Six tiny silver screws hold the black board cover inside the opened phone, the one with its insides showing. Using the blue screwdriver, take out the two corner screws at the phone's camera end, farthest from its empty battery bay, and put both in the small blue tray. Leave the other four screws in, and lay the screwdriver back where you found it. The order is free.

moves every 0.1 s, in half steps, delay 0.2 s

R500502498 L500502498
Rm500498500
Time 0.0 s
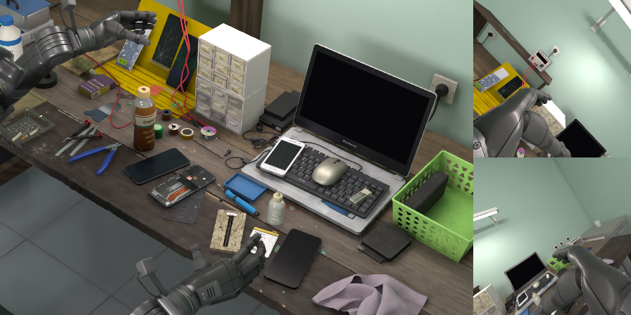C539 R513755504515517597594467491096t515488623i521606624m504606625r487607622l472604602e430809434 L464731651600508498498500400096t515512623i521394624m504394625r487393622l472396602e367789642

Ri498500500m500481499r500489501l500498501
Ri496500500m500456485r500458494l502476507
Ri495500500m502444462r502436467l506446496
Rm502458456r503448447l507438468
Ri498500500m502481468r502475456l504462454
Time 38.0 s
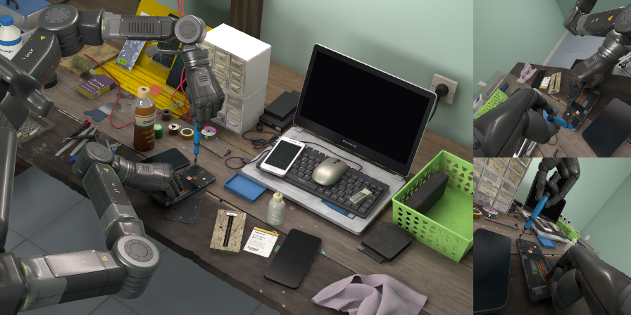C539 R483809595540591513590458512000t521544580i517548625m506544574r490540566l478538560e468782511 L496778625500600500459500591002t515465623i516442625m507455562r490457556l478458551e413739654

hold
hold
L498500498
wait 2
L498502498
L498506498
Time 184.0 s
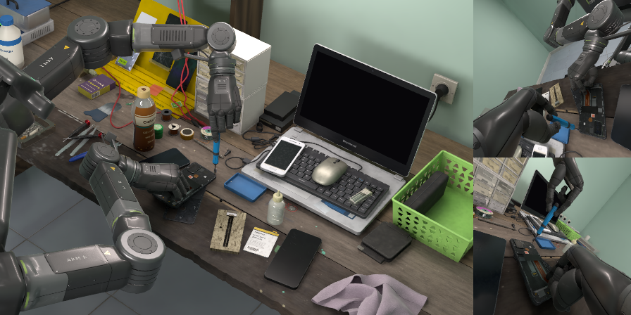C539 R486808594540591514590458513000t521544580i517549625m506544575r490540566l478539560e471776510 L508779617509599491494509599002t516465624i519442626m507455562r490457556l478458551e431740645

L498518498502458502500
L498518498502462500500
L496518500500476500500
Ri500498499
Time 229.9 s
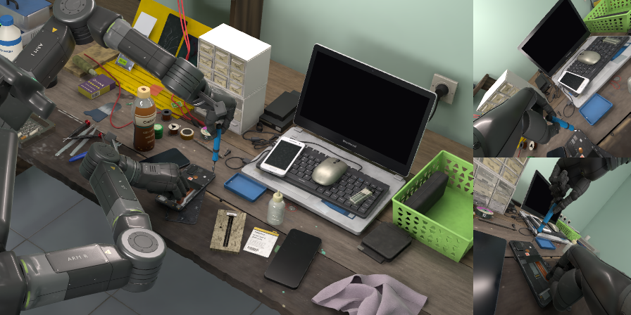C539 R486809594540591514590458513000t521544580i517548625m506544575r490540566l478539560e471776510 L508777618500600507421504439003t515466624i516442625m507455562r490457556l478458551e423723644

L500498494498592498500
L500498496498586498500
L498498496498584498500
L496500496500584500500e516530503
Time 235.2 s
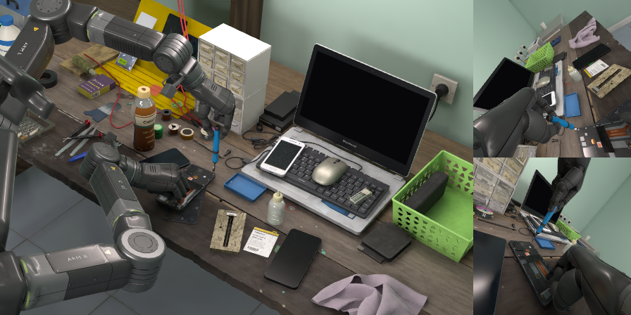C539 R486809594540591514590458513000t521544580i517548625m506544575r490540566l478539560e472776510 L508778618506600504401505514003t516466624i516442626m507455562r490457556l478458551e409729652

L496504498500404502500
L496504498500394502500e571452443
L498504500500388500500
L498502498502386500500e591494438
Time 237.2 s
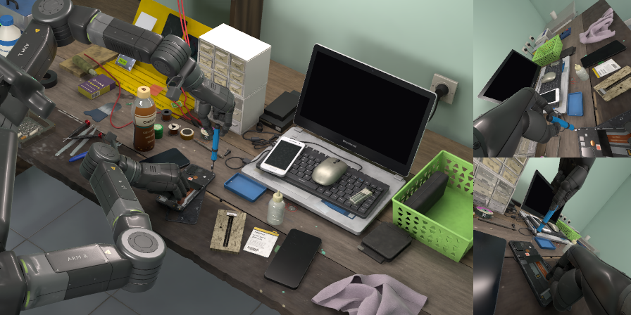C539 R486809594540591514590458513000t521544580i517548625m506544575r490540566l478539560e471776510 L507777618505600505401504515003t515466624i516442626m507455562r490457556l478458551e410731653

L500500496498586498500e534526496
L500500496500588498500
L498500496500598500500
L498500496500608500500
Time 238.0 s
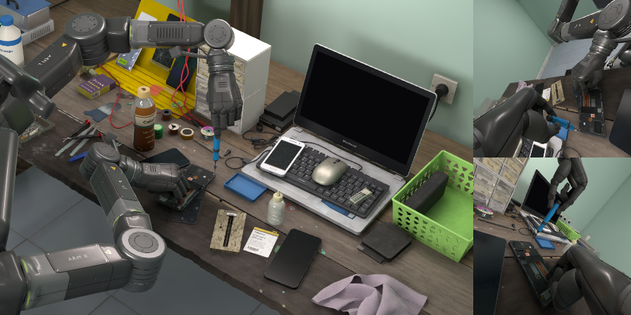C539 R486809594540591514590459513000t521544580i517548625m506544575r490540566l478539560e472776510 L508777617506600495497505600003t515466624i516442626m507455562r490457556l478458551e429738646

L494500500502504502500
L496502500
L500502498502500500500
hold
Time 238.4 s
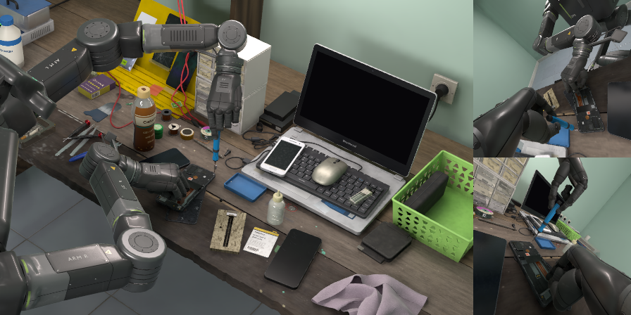C539 R486808595540591514590458513000t521544580i517548625m506544575r490540566l478539560e471776510 L507777617504600494516505599003t515466624i516442626m507455562r490457556l478458551e437738641

L496504498
L494506498
L494508498
L496506498
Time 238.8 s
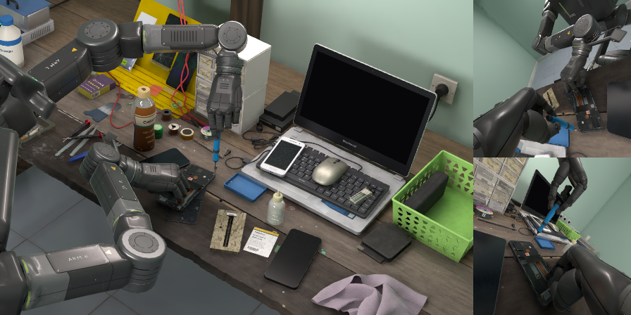C539 R486809594540591514590459512000t521544580i517548625m506544575r490540566l478539560e471776510 L507777617505600494516505599003t515466624i516442626m507455562r490457556l478458551e437738640

L498506498
L498506498
hold
hold
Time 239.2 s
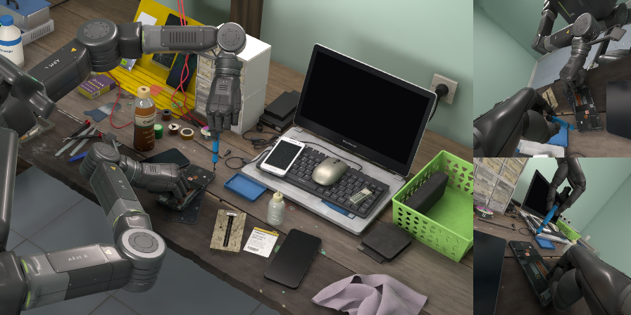C539 R486809594540591514590458513000t521544580i517548625m506544575r490540566l478539560e471776510 L507778617505600494516505599003t515466624i516442626m507455562r490457556l478458551e436739641

hold
L498500498
L498496498
L498496498
hold
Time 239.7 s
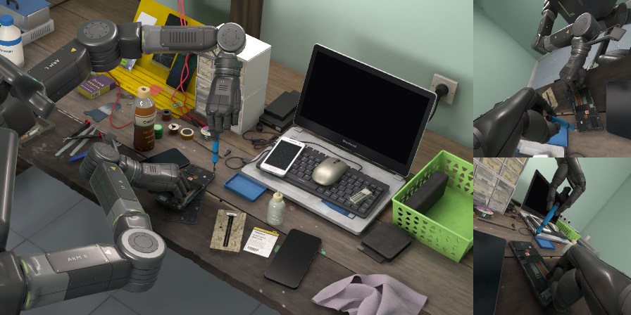C539 R486809594540591514590459513000t521544580i517548625m506544575r490540566l478539560e471776510 L507778617505600494516505599003t515466624i516442626m507455562r490457556l478458551e437739641

L498498496
hold
hold
L496500496
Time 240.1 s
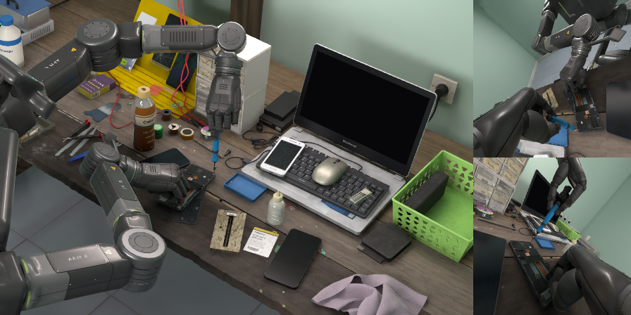C539 R486809594540591514590458513000t521544580i517548625m506544575r490540566l478539560e471776510 L507778617505600495516505599003t515466624i516442626m507455562r490457556l478458551e437739641

L496500494
L496502494
hold
L498504498
L498506498
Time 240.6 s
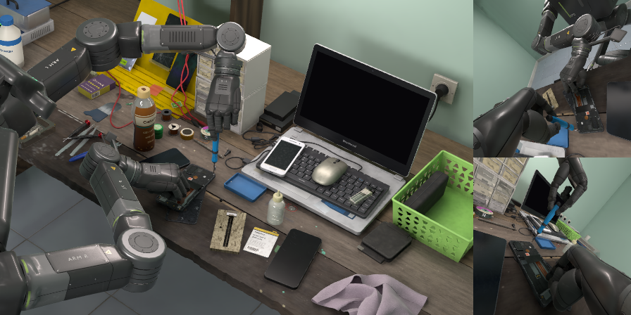C539 R486809594540591514590458513000t521544580i517548625m506544575r490540566l478539560e471776510 L507778617505600495516505599003t515466624i516442626m507455562r490457556l478458551e436739641

hold
hold
hold
L500504498500454500500e463506530
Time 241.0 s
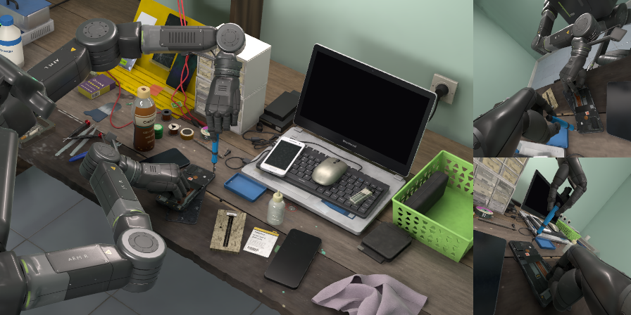C539 R486809594540591514590458513000t521544580i517548625m506544575r490540566l478539560e471776510 L506778617505600494516505599003t515466624i516442626m507455562r490457556l478458551e436739641

L502502498502408500500
Re500498502 L500502500500388500500e400482555
L502504498500390498500
L502504496500398498500e429484527
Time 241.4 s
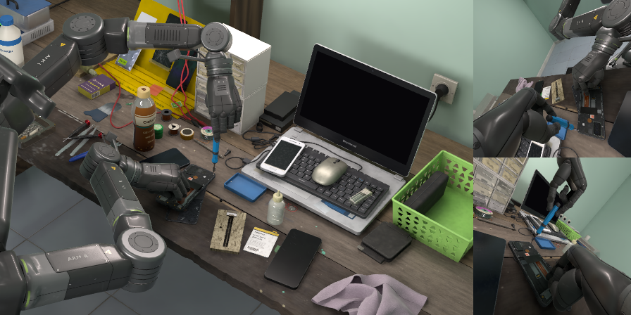C539 R486809594540591514590458513000t521544580i517548625m506544575r490540566l478539560e471775510 L507778617506600498474503597003t515466624i516442626m507455562r490457556l478458551e428739647

L502502496498410498500
L502502498498416498500
L500504500500418498500e478472499
L500504500502418500500
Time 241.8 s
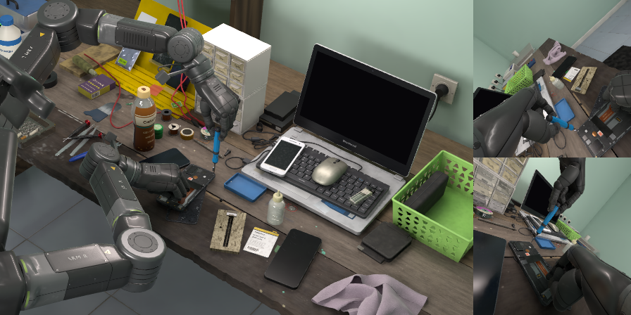C539 R486809594540591514590458512000t521544580i517548625m506544575r490540566l478539560e471775510 L508778617506600502417504556003t515466624i516442626m507455562r490457556l478458551e413735653

L500504500502418500500
L500504500502412500500e525462477
L500504500500408500500
L498504502500400500500
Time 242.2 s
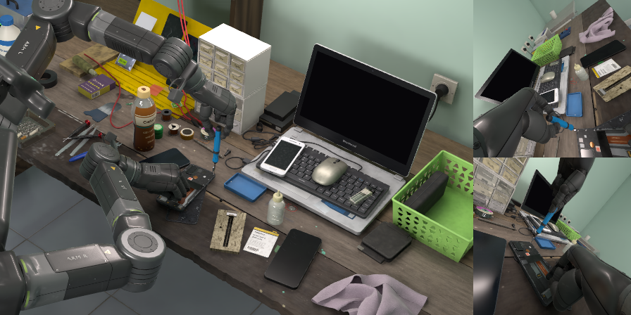C539 R486809594540591514590458513000t521544580i517548625m506544575r490540566l478539560e471775510 L508778618504600505400504499003t515466624i516442626m507455562r490457556l478458551e411727651

L498504502502394500500
L498504502502390500500e581464432
L496502502502386502500e589498438
L494504502502386502500e589516440
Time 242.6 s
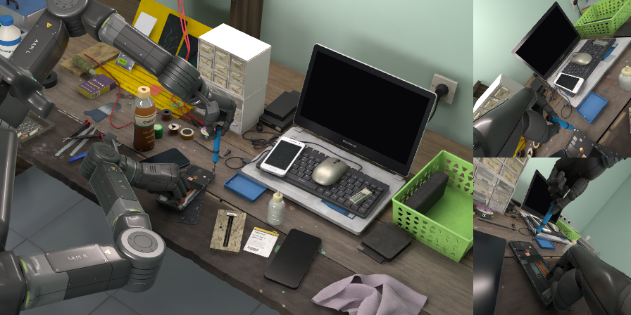C539 R486809594540591514590458513000t521544580i517548625m506544575r490540566l478539560e471775510 L508778619500600506427504432003t515466624i516442626m507455562r490457556l478458551e422718642

L494502500502396502500e578524446
L494496496502434502500
L496492496500482502500e516510491
L498492496500540500500e475500525
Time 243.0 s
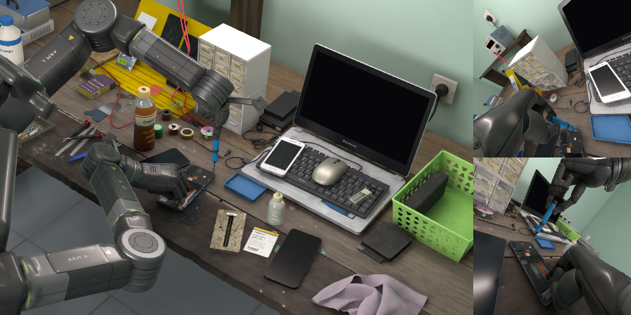C539 R486809594540591514590459513000t521544580i517548625m506544575r490540566l478539560e471776510 L508778619495600505495505400003t515466624i516442626m507455562r490457556l478458551e439719630

L500496496500586500500e442502555
L500498496500608500500
L500500494500612500500
L500500492500612500500
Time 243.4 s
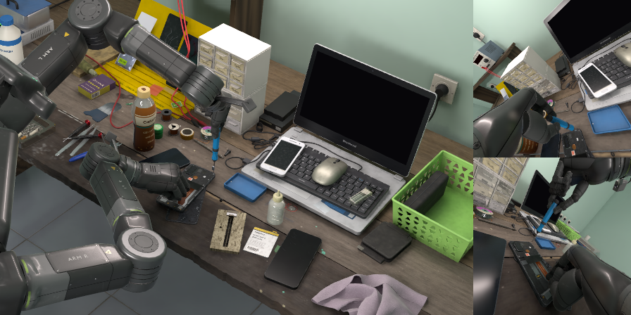C539 R486808594540591514590458513000t521544580i517548625m506544575r490540566l478539560e471775510 L508777619497600506459504409003t515466624i516442626m507455562r490457556l478458551e435720634

L500500492500612498500e425550562
L500500494498606498500e432544549
L498500496498598498500
L498498494500592498500
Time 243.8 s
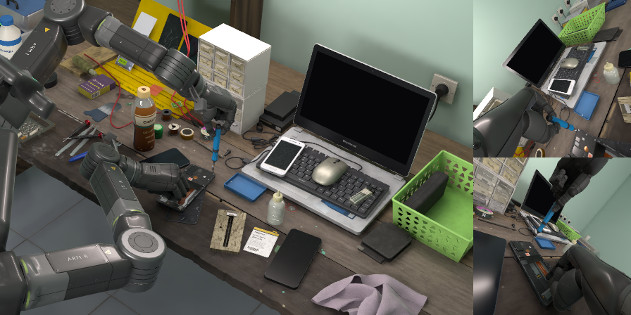C539 R486809594540591514590459513000t521544580i517548625m506544575r490540566l478539560e471776510 L508777618502600507406504467003t515466624i516442626m507455562r490457556l478458551e419726648

L498500494500586498500
L498500496498584498500
L498498498498584500500e514530503
L496500498498586500500
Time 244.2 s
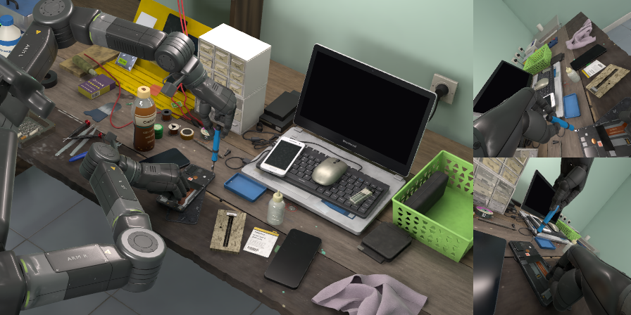C539 R486809594540591514590458513000t521544580i517548625m506544575r490540566l478539560e471775510 L508777617506600505406504533003t515466624i516442626m507455562r490457556l478458551e411733653

L496500496498590500500
L496500496500600500500
L494500496500608500500
L494500498500612500500
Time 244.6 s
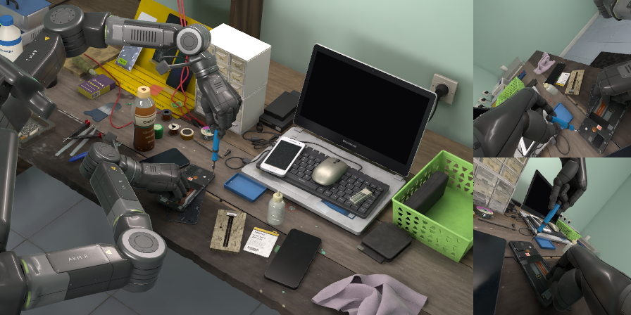C539 R486809594540591514590458513000t521544580i517548625m506544575r490540566l478539560e472776510 L507777617506600500445504583003t515466624i516442626m507455562r490457556l478458551e416738652

L496500498498598500500
L496500496498554500500
L496502498
L496500500502502500500
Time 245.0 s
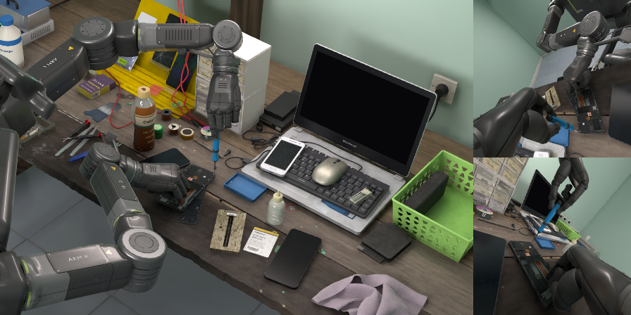C539 R486809594540591514590459512000t521544580i517548625m506544575r490540566l478539560e472776510 L507777617505600494513506599003t515466624i516442626m507455562r490457556l478458551e434739643

hold
hold
Lt503487496
hold
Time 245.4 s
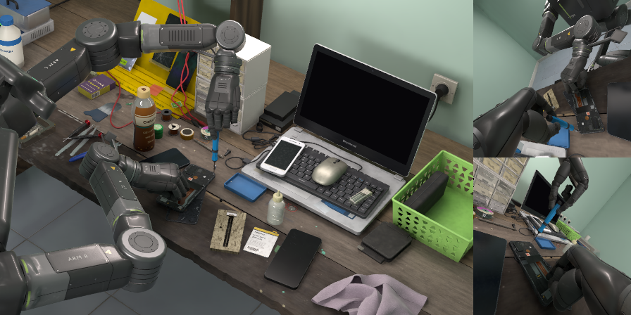C539 R486808595540591514590458513000t521544580i517548625m506544575r490540566l478539560e472776510 L507777617505600494516505599003t515466624i516442626m507455562r490457556l478458551e436739641

L498502498
L498502498502500500500
hold
hold
